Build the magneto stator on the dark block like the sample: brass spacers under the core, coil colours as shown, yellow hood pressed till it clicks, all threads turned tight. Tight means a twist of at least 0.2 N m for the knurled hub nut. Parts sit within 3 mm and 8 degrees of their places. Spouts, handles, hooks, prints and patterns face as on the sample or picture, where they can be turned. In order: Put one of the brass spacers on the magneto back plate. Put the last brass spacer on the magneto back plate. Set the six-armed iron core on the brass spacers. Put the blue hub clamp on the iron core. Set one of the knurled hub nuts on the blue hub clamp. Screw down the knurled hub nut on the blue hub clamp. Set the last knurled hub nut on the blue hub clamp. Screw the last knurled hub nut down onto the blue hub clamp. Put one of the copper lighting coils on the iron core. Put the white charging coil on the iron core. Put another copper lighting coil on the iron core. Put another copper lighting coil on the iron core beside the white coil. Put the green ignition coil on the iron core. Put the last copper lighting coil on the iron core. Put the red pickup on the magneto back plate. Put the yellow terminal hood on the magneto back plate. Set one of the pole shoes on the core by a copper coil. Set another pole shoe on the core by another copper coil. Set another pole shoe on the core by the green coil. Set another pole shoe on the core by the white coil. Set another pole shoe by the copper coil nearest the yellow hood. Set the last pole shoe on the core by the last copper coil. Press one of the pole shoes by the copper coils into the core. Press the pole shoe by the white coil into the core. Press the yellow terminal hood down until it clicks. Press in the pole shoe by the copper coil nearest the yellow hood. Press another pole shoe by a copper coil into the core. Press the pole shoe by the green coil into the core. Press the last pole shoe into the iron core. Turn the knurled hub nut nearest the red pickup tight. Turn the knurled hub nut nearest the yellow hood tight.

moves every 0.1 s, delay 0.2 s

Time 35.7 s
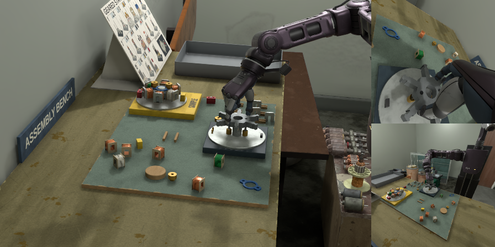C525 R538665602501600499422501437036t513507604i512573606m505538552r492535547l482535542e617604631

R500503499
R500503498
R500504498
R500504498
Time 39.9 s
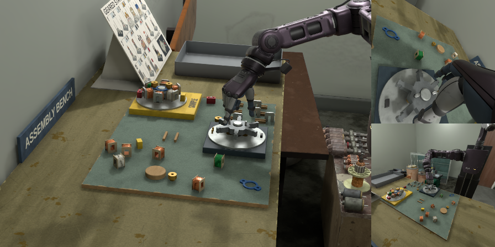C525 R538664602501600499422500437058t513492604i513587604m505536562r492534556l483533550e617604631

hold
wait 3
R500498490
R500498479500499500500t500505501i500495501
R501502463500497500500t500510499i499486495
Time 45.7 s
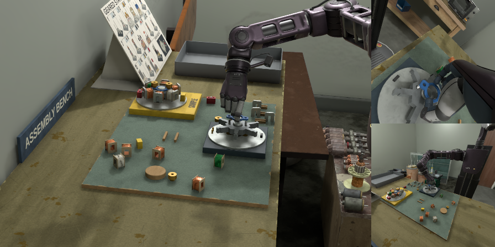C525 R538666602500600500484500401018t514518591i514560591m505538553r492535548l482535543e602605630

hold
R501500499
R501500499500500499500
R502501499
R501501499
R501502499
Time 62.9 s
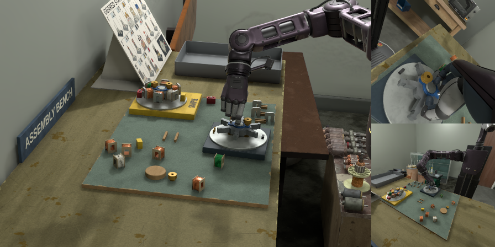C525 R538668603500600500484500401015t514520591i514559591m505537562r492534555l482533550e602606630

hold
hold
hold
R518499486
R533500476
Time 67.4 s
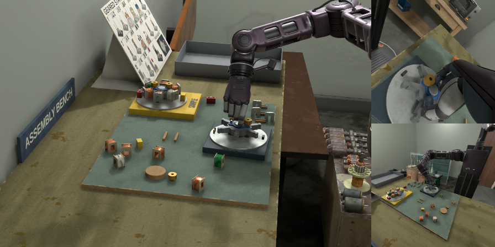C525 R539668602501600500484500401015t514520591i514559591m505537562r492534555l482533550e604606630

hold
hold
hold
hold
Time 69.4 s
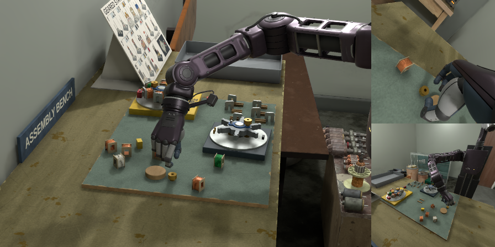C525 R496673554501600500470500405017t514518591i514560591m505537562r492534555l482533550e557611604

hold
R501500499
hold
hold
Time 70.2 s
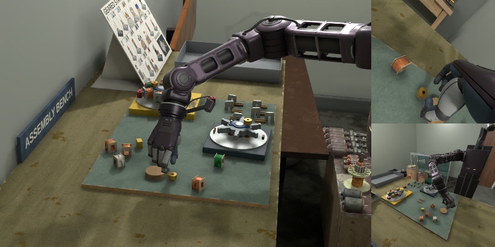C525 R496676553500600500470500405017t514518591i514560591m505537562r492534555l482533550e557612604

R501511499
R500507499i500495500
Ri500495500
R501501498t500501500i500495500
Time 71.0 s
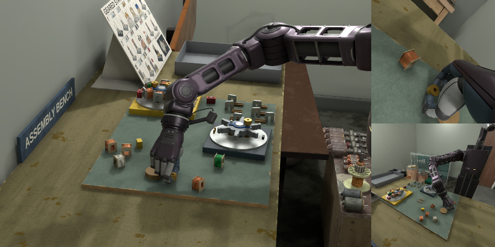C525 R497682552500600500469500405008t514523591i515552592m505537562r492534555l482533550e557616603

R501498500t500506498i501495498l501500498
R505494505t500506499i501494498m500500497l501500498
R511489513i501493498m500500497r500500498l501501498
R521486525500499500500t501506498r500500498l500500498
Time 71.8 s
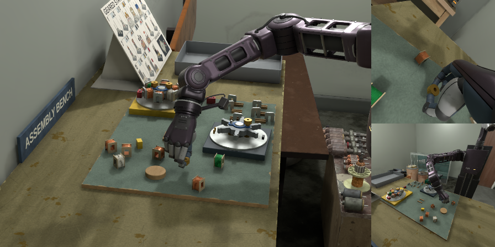C525 R506677564500600500471500404007t514525590i515552592m505537556r492534551l482533546e565612612

R533485541
R533485541500498499500e538491518
R532485541m500501499r500501499l500501499e537490515
R532485540500498499500e535492512
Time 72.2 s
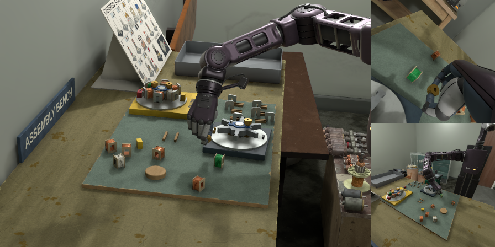C525 R519671582499600500473500404007t515525590i515552592m505537554r491534549l482533544e581609623

R530487536e535494510
R523491528
R515496518501499500500
R506499508
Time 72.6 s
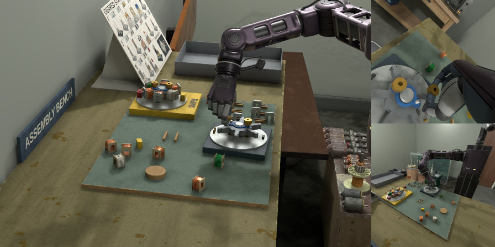C525 R531665598499600500475500403007t515525590i515552592m505538553r492534548l482534543e596605628

R502502502r500501499l500501500
R500502499
hold
hold
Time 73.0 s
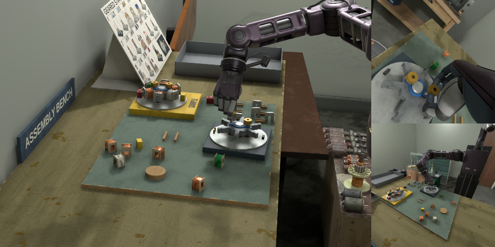C525 R533665602499600501476500403007t515525590i515552592m505538553r492535547l482535543e600605629

hold
R500500499
R500501499499500499500
R500501498498500499500
R500501498
R500501499
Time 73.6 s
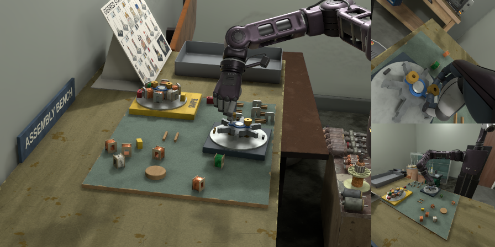C525 R533666602500600499476499403007t515525590i515552592m505538553r492535547l481535543e600605629

R500502499
R500502499
R500503499
R500503499
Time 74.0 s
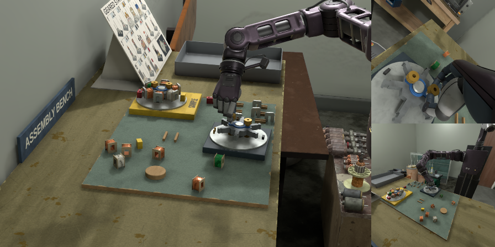C525 R533666602500600499476499403007t515525590i515552592m505538553r492535547l481535543e599606629

R501503499
R500499499
hold
hold
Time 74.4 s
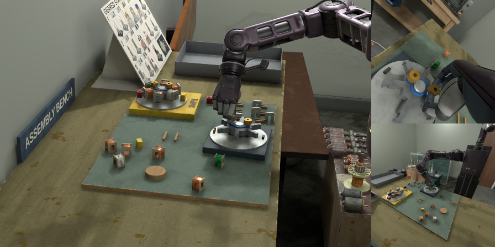C525 R533667601500600499476499403007t515525590i515552592m505538553r492535547l481535543e599606629

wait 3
Rt500504499i501495498r500501500
Rt500501500i500499500r500501500
Rt500498500i500501500r500499500
Rt500496501i500503500r500499500
Rt499495500i499505499
hold
Rt500499499i500504500m500499502r500500501l500500501
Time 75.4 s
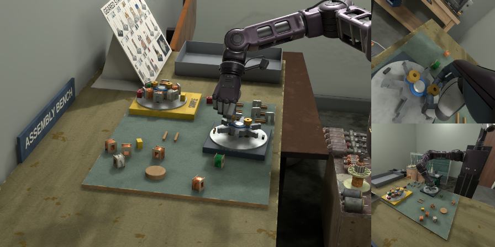C525 R533667601500600499476499403011t515522591i515554592m505538553r492535547l481535543e599606629

R501499499i500502500m500500505r500498503l500500503
R503499496m500500505r500499505l500499503
R508499487501500500500m500500505l501498505
R512500484m500500504r500500502l501498503
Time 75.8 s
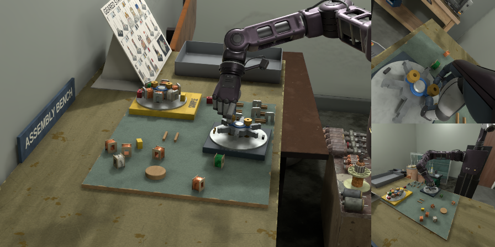C525 R534667601500600499476499403015t514520590i514559591m505537557r492533550l481535545e600606629

R512500499501500501500m500499504r500500502l501499502
R505500517l500500501
R488500525r500500502l500500501
R475500518r500500502l500500501
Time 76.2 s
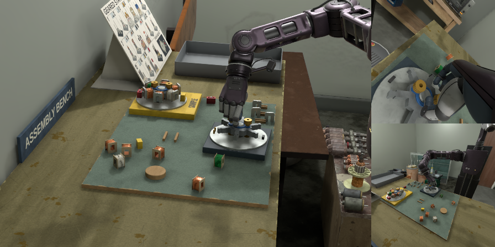C525 R537667601500600500476500403015t514520590i514559591m505536562r492534553l482533549e603606630

R475500499
R489501483i500494499
R512500474
R527498479
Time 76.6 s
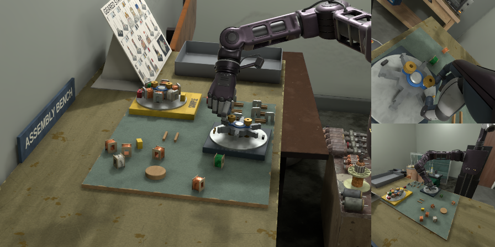C525 R530668602500600500476500403015t514520590i514559592m505536562r492534555l482533550e596607628

R525498498
R510499514t502504499e509495502
R487500524e488498498
R474500519
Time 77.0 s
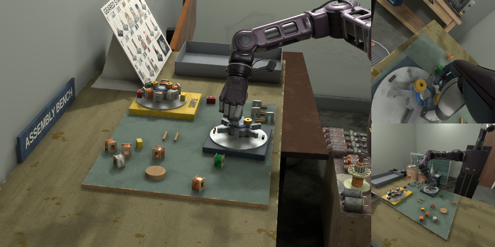C525 R538667601499600500476500403015t514520590i514558591m505536562r492534555l482533550e603606630

R476500499
R491501483
R513500474
R527499479
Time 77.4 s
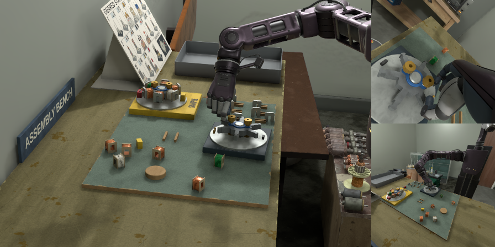C525 R530667604500600500476500403014t514521590i514559592m505536562r492534555l482533550e597606629

R525499498t501501500
R510499514t502504499
R487499524t501501500
R474500519
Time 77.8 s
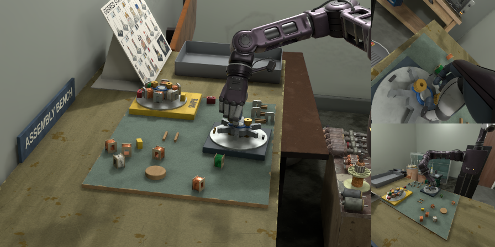C525 R538667601499600500476500403014t514520590i514558592m505536562r492534555l482533550e604606630

R476500500e477499496
R491501483
R513500474
R526499479
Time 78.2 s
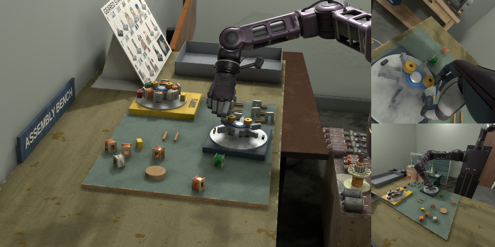C525 R530667604500600500476500403014t515520590i514559592m505536562r492534555l482533550e597607629

R525499498t501501500
R510499513
R488500524
R474500519
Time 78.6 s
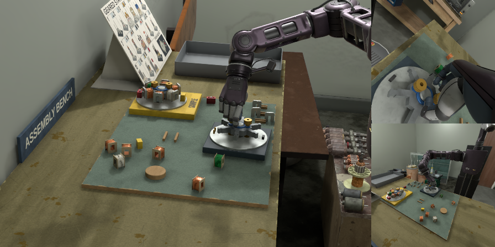C525 R538667600499600500476500403015t514520591i514558592m505536562r492534555l482533550e603606630

R476500500
R490501484
R513500474e510494503
R526498478e522495504
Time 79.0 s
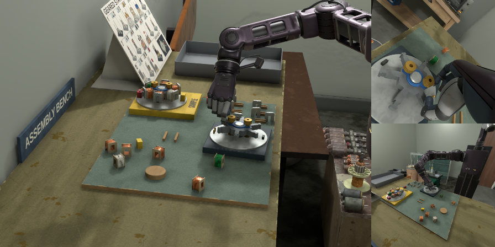C525 R530668604500600500476500403015t514520591i514559592m505536562r492534555l482533550e597607629

R524498498e523497504
R510499514t502503498
R488500524
R475501518
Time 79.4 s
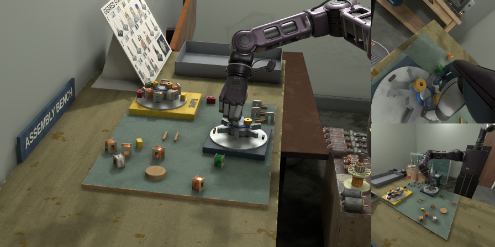C525 R538667600499600500476500403015t514520591i514558592m505536562r492534555l482533550e603605630

R476501500
R490501484
R512499474
R526498479
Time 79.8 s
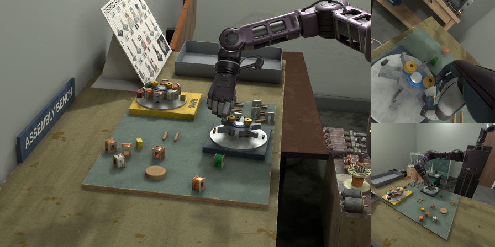C525 R530668604500600500476500403015t514520590i514559592m505536562r492534555l482533550e597606629

R525499498t501501500
R510499514t502503499
R488500524
R474500518
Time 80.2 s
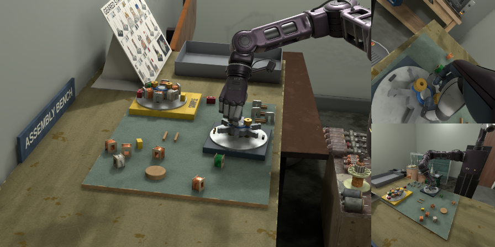C525 R537667601499600500476500403015t514520590i514558592m505536562r492534555l482533550e603606630

R475501501e478498496
R490502484
R513499474
R527498478
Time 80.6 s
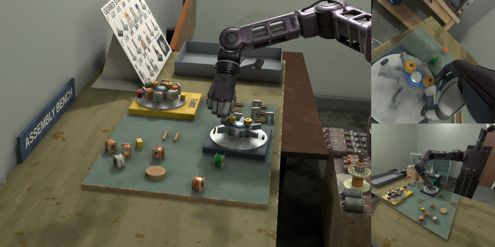C525 R530668604500600500476500403014t514520590i514559592m505536562r492534555l482533550e597606629

R524498498t501501500
R510499514
R487500524
R474501519
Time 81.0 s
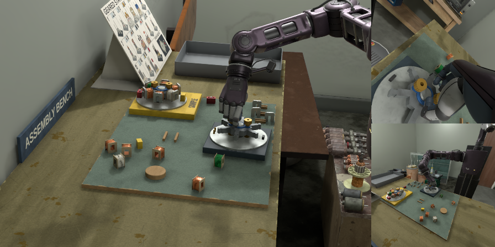C525 R538667600499600500476500403015t514520590i514558592m505536562r492534555l482533550e603606630

R475500501
R490501484
R513500474
R527499479e522494505
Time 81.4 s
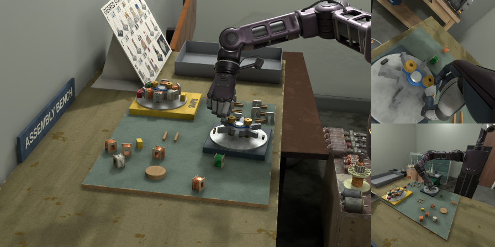C525 R530668602500600500476500403014t514520590i514559592m505536562r492534555l482533550e596607628

R525499498e521496503
R510499513e509498502
R488500524e489501498
R474500520
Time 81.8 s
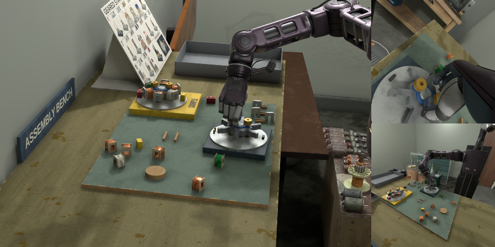C525 R538668600500600500476500403015t514520591i514558592m505536562r492534555l482533550e602605630

R475500504
R485501493
R495500490
hold
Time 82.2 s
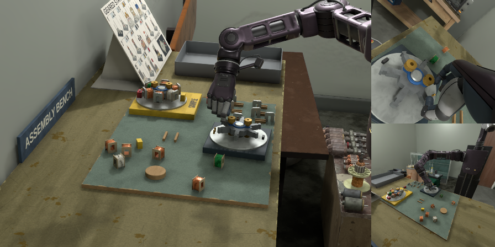C525 R529668604500600500476500403015t514520590i514559592m505536562r492534555l482533550e595606628

hold
R500499499
hold
hold
R500499499
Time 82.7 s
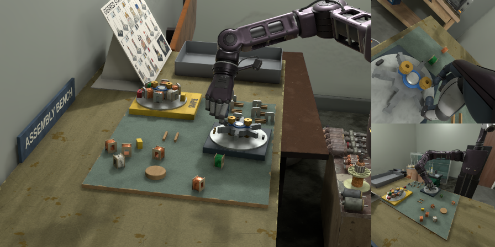C525 R529668603500600500476500403014t514520590i514558592m505536562r492534555l482533550e595606628

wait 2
R515500486
R528500476
R527500489
R514499507500500499500
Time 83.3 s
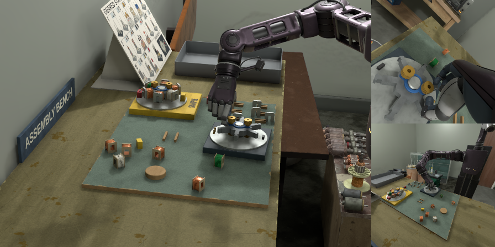C525 R534668599499600500475500403016t513518591i514558592m505536562r492534555l482533550e600606629

R491499521
R475500521
R475501504
R487501488e489498498
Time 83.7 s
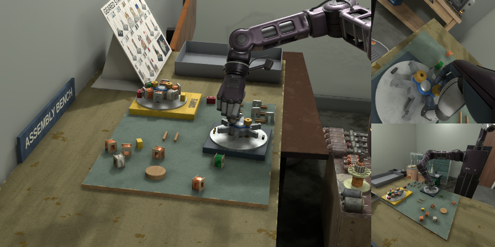C525 R535668603500600500476500403016t514520590i514561592m505536562r492534555l482533550e602606630

R509500476e508495502
R525498477
R525499494
R514499508
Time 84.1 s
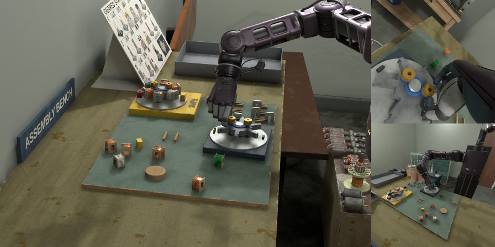C525 R532668600500600501475501403016t512519591i514558592m505536562r492534555l482533550e597606629

R492499520
R475500521
R476501504
R486501488
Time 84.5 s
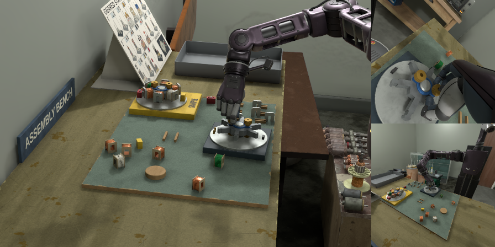C525 R535668603501600500476500403016t514520590i515561592m505536562r492534555l482533550e601606630

R508500476
R525499477
R526499494
R516499509e513497502
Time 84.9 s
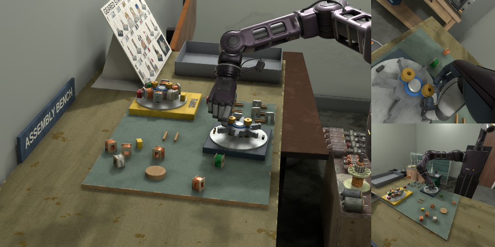C525 R532668600500600501475501403016t512519591i514558592m505536562r492534555l482533550e597606629

R493499521e493496499
R476500521e477499496
R472501507
R481502490
